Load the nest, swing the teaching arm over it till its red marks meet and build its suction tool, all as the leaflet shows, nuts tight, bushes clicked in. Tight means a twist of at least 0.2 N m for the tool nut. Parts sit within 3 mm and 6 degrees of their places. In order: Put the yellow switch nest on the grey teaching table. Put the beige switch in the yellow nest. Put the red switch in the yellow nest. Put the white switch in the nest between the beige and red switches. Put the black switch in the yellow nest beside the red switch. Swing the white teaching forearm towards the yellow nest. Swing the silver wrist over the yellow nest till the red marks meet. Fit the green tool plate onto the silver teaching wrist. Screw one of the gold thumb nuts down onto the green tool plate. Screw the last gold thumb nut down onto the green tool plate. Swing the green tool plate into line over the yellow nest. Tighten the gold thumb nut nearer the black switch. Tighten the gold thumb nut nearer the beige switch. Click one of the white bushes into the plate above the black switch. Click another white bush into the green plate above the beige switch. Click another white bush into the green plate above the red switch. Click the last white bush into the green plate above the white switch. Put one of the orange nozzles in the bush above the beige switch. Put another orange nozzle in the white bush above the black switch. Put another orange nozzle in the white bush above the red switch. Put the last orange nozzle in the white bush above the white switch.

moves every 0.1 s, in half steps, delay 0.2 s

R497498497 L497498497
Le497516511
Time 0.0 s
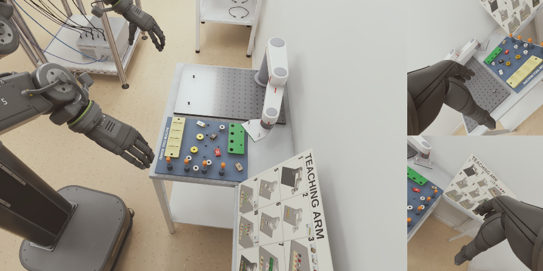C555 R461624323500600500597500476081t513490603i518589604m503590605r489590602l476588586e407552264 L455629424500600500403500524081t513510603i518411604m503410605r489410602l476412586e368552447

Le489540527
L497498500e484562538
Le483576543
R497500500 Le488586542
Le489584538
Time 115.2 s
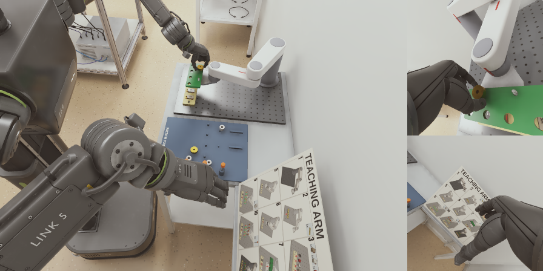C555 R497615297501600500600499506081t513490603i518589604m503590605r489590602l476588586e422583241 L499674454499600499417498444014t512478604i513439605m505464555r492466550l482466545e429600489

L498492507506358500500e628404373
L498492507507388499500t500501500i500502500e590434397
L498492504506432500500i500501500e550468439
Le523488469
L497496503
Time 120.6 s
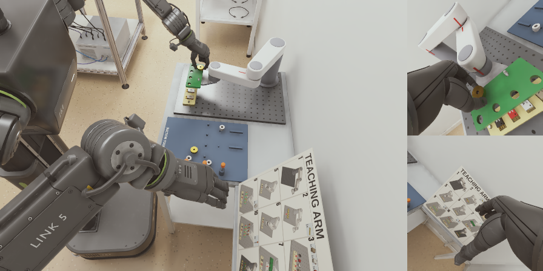C555 R497615297501600500600499506081t513490603i518589604m503590605r489590602l476588586e422583241 L499674454499600501401499511012t514477605i512442606m506463555r492467550l482467545e419597493

Re504504502 L500496497502348496500t500502499e602506453
Re503504500 L499496493502354496500t500501499e623472435
L499496496503362497500t500500499e637426411
L499494501506360500500t500501500i500501500m500500502r500500501l500500501e643396383
L500490508507356502500t499499501i500504500m499500507r500500505l500500504e629398372
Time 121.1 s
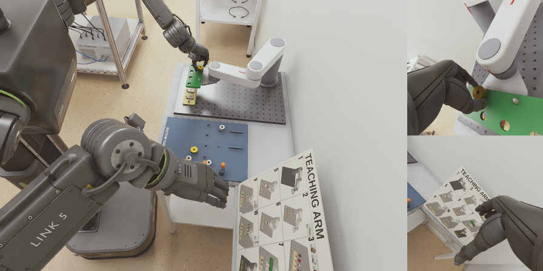C555 R497615297501600500600499506081t513490603i518589604m503590605r489590602l476588586e422583241 L499675453499600498428498430015t513479604i512439606m506463555r492466550l482467546e433599487

L498490510506392500500t500499500i501504499e589428399
L498492504506446500500t500493499i501508498m500500503r500499502l500500502e545462443
L497496503503524500500t501488497i502512497m500500498r500500498l500500498e503474489
L496498501503588500500t501488497i501512497l501500498
L496498501500630500500m500500497r500500498l501499498e430500569
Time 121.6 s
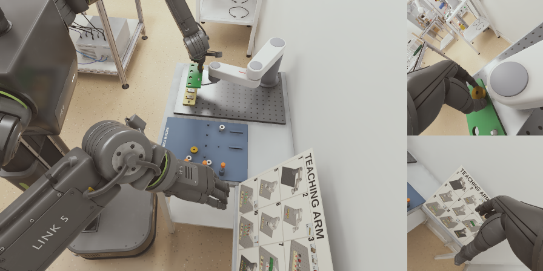C555 R497615297501600500600499506081t513490603i518589604m503590605r489590602l476588586e422583241 L499674453500600499498499400013t513479604i513442605m505464561r492467555l482467549e454583469

L496498498500650500500t500488497i501509498m500500497r500500498l501499498e391536603
L497498500500658500500r500500498e357572620
L497496503499660499500t499489497i502510497m500500497r500500498l500500498e342590609
L498496507500656497500e355580583
L500494508502650496500t500492498i502511497r500500498e386558554
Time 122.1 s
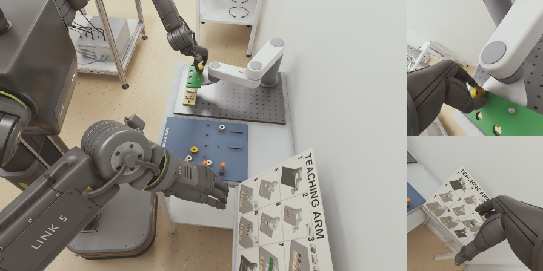C555 R497615297501600500600499506081t513490603i518589604m503590605r489590602l476588586e422584241 L499674453499600499428498430010t513476604i512444605m505463557r492466551l483466546e440586482

L501494507502612493500t500496499i500505499r500500499
L500496506500560492500t499500500i499500500m500500501r500500501l500500501
Re500498500 L498498504500486494500t499501500i500499500e487522504
L500496503499422499500t499501500i500498500
L499498501499374499500i500498500
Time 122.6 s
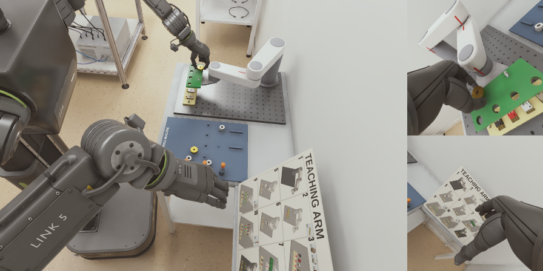C555 R497615297501600500600499506081t513490603i518589604m503590605r489590602l476588586e422583241 L499674454499600501401499511011t514478604i512444605m505464555r492466549l482466545e420596493

L499498499499352496500t500501500e591508463
L497496497502350496500
Re501498501 L497496494503358497500e628456428
L497496497504362499500e641414402
L500492503506356500500m500500501e642392379
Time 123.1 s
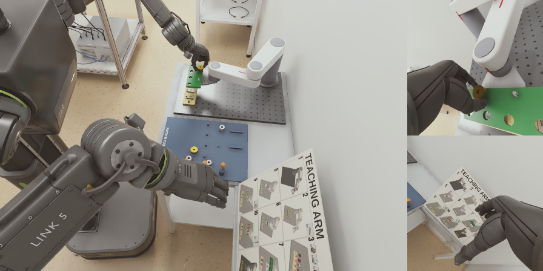C555 R497615297501600500600499506081t513490603i518589604m503590605r489590602l476588586e422583241 L499675454499600498419498441014t513479604i512441605m505463556r492466551l482466546e429600489

L500488508508364500500i501500500m500500507r499500505l500501504e617410380
L498490507507406499500t500495499i501504499m500500506r499500504e576442411
L498494504504470499500t500491498i501509498m500500502r500499501l500500501e534466454
L497498503503544500500t501488497i501511497m500500497r500500498l501500498
L497498503501602501500i501509498m500500497
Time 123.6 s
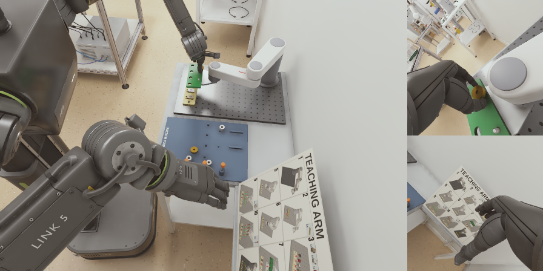C555 R497615297501600500600499506081t513490603i518589604m503590605r489590602l476588586e422583241 L499675453500600499496499400014t513479604i513441605m505464561r492467554l482467549e453585470

L496498501501638501500m500500497r500500498l501500498e420506579
L496498498499654501500t500489497m500500497r500500498l500500498e381546610
L496498501500660500500r500500498e353576618
L498496504500660497500i501509498m500500497r500500498l500500498e340590605
L500494508502656496500e360578576
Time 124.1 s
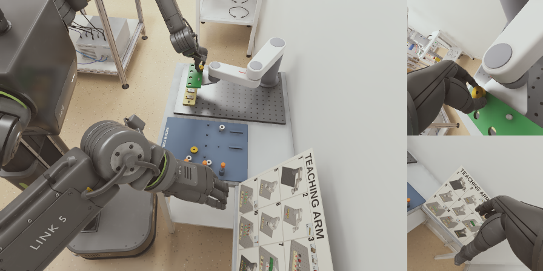C555 R497615297501600500600499506081t513490603i518589604m503590605r489590602l476588586e421583241 L499674453499600499440499420010t514476604i513443605m505464557r492466551l482467546e444583478

L501494510500644494500t500494499i501508499r500500499
L501494510499598493500t500498500i501503500m500500501l500500501e436528525
Re501498501 L501496507499540493500t499500500i500499500r500500501e467522512
L498498504500466494500t499500500
L500496503500404497500t499499499
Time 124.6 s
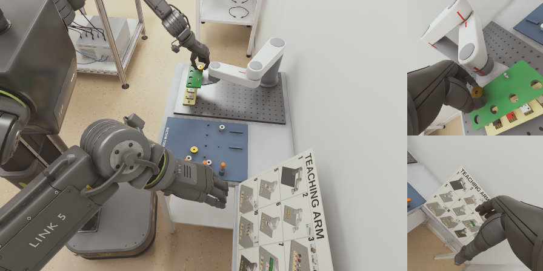C555 R497615297501600500600499506081t513490603i518589604m503590605r489590602l476588586e421583241 L499674453498600500400498507011t515477604i513443605m505464554r492467549l482467545e421596492

L500496500500366497500
L499496496502350496500e599506459
L499496496502352496500t500498500i500501500e614490446
Re500496500 L499494496503360497500i500502500e631442422
Re504504502 L500494500504360499500e641408396
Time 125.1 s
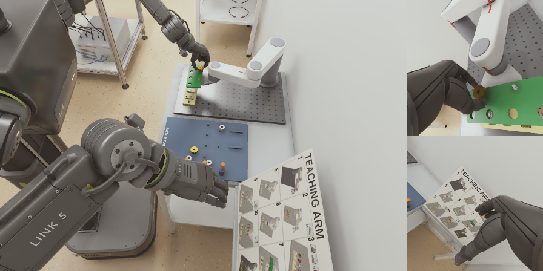C555 R497615297501600500600499506081t513490603i518589604m503590605r489590602l476588586e422583241 L499675454498600499412498453013t513478604i513441605m505464555r492467550l482467546e426600490

L498494504506354500500e637398375
L498492507506372500500e606424388
L498492504506414500500i500503499e566454421
hold
Lt501498499
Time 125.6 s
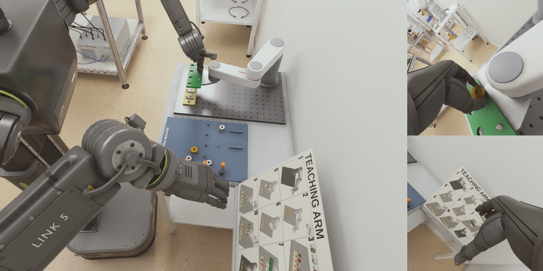C555 R497615297501600500600499505081t513490603i518589604m503590605r489590602l476588586e422583241 L499675453500600498488498401012t513478604i513442605m505464555r492467550l482467546e451586472

hold
Lt501497499
Lt500499500i500499501m500500507r500500505l500500504
L499498501501504501500t500495499i501503500m500500506r500500504
L497498503501518501500t500490498i501508498m500499502r500499501l500500501
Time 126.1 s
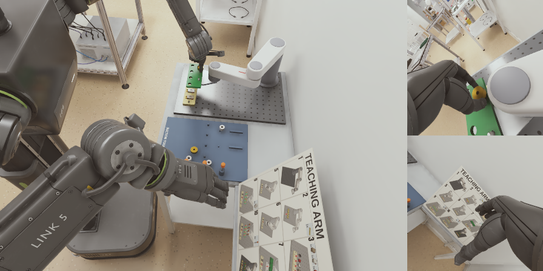C555 R497615297501600500600499506081t513490603i518589604m503590605r489590602l476588586e422584241 L499674454500600500507500400012t513478604i513443604m505464555r492467550l482467546e455583467

L497498503500558500500m500500497r500500497l501499498
L496498501500602500500t501490498i501508498m500500497
L494498500500636500500t500489497m500500497r500500498l501499498e426498573
L494498500499654501500t500488497m500500497r500500498l500500498e387536605
L497498500497660500500i501508498r500500498l500500498e356570618
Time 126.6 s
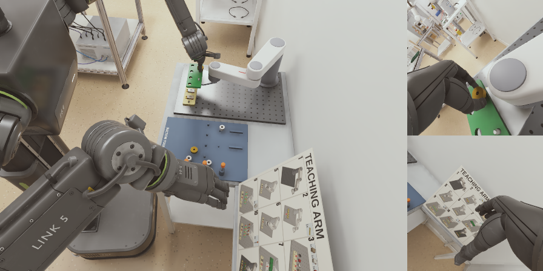C555 R497615297501600500600499506081t513490603i518589604m503590605r489590602l476588586e422584241 L499674454500600500482500402011t513478604i513445604m506464558r492467551l482466547e452582470

L500496503499660499500m500500498r500500498e343588608
L500496506499656496500t500491498i501510498m500499498l500500498e358580580
L500496508500648494500t501492498i501509498e388556551
L501496507502608493500t500497499i500504499m500501500l500499500
L500496506500554492500t499500500i501500500m500501501r500500501l500500501e461520515
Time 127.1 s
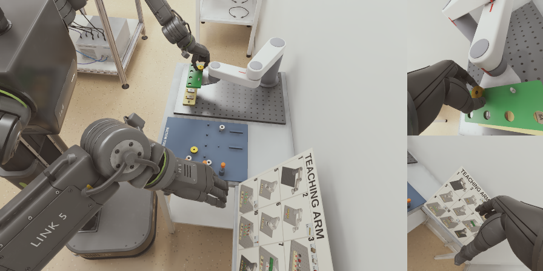C555 R497615297501600500600499506081t513490603i518589604m503590605r489590602l476588586e422584241 L499674453497600499405497469010t513476604i513443605m506463554r492466549l482466544e428593490

L500498503500480494500t499501500i501498500
L500498503500416497500i500498500m500500501
L499496501500372497500
L499496499502350496500
L499496496502350496500i500501500e607500450
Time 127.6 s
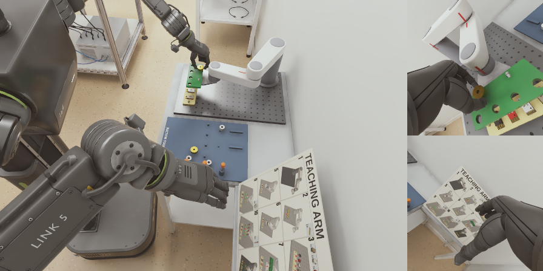C555 R497615297501600500600499506081t513490603i518589604m503590605r489590602l476588586e422584241 L499674454498600501400498495013t514478604i513442605m506464555r492466550l482466545e420598493

Re500496500 L499496493502358496500e629454427
L499496496503362497500e643408397
L500492503506356500500i500501500e640392375
L500490508508368500500t500501500i500500501m500500507r499500506l500501506e613414381
L498490507507412499500t500496500i500504500r499500505l500501505e570446417
